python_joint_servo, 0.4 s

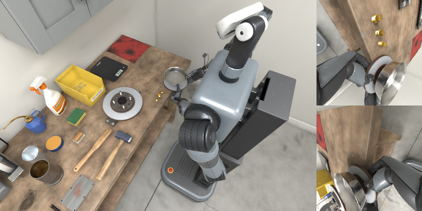R joints -38 98 -39 126 61 32 134, 302 -311 888, 53 85 3, 36 -19 -91, 5, tips 18 38 123, 25 63 126, 6 55 124, -13 52 121. L joints -29 4 -65 106 -25 -30 153, 300 -203 889, 34 -94 1, -40 -13 91, 5, tips 18 -38 123, 25 -64 125, 6 -56 124, -13 -53 121. Torso joints 730. Camera 55 490 1827, 26 -47 -84, -87 -49 0
right.servo_j([-0.667, 1.716, -0.689, 2.198, 1.070, 0.565, 2.333])
right.gripper.move(0.005)
right.move_thumb(0.018, 0.038, 0.123)
right.move_index(0.025, 0.063, 0.126)
right.move_middle(0.006, 0.055, 0.124)
right.move_ring(-0.013, 0.052, 0.121)
left.servo_j([-0.507, 0.066, -1.129, 1.845, -0.434, -0.532, 2.677])
left.gripper.move(0.005)
left.move_thumb(0.018, -0.038, 0.123)
left.move_index(0.025, -0.064, 0.125)
left.move_middle(0.006, -0.056, 0.124)
left.move_ring(-0.013, -0.053, 0.121)
torso.move(0.730)

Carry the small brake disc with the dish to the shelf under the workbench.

right.servo_j([-0.690, 1.719, -0.676, 2.204, 1.083, 0.623, 2.280])
right.gripper.move(0.000)
right.move_thumb(0.020, 0.062, 0.113)
right.move_index(0.023, 0.043, 0.118)
right.move_middle(0.006, 0.048, 0.121)
left.servo_j([-0.523, 0.076, -1.135, 1.853, -0.508, -0.487, 2.693])
left.gripper.move(0.000)
left.move_thumb(0.019, -0.061, 0.113)
left.move_index(0.024, -0.047, 0.119)
left.move_middle(0.006, -0.046, 0.119)
torso.move(0.731)
